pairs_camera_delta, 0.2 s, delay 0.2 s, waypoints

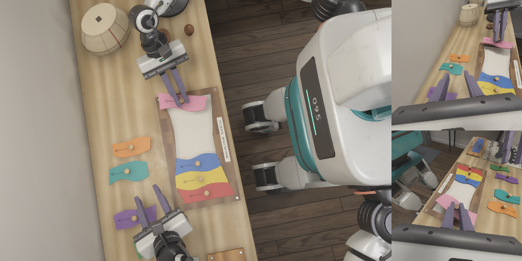R -42 -89 985, 34 71 62, -90 44 -2, 14. L -128 175 899, -37 -47 80, 84 -54 7, 46. Base. Camera 1039, -1 -15 -99

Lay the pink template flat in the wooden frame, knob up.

R: position x=+20 y=+1 z=+34 rotation rx=+0.0 ry=-2.1 rz=-15.7 grip=-14 | L: position x=+0 y=+0 z=+0 rotation rx=-0.2 ry=-0.3 rz=+0.6 | base forward=-1 left=+0 turn_left=+0.0
